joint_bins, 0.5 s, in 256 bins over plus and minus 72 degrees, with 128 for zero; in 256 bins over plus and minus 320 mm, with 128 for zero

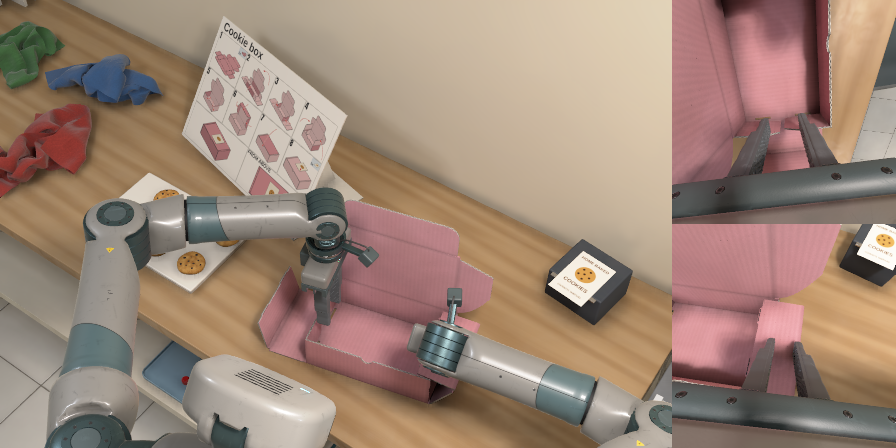R joints 69 34 -84 122 -142 89 -93, 622 -113 90, 56 3 -83, -2 -100 -5, 28. L joints 84 29 -92 92 85 -85 -28, 642 131 89, 0 0 -100, -100 2 0, 44. Torso joints 767. Base. Camera -402 -285 1581, 62 24 -75, 34 -94 -2

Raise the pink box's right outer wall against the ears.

128 128 128 128 128 128 128 57 128 131 128 129 127 128 124 105 128 128 128 128
